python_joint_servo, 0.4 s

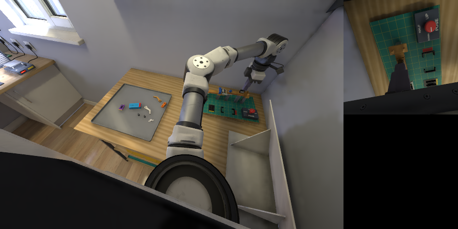R joints -13 101 93 64 79 92 34, 844 -214 138, 0 -1 -100, -100 -9 0, 0. Torso joints 639. Base. Head 18 54. Camera 239 23 571, 56 18 -81, 31 -95 0
arm.servo_j([-0.229, 1.769, 1.619, 1.123, 1.371, 1.607, 0.585])
arm.gripper.move(0.000)
torso.move(0.639)
base.move(0.000, 0.000, 0.000)
head.move(0.319, 0.943)

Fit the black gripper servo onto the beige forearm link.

arm.servo_j([-0.327, 1.807, 1.587, 1.245, 1.341, 1.624, 0.531])
arm.gripper.move(0.023)
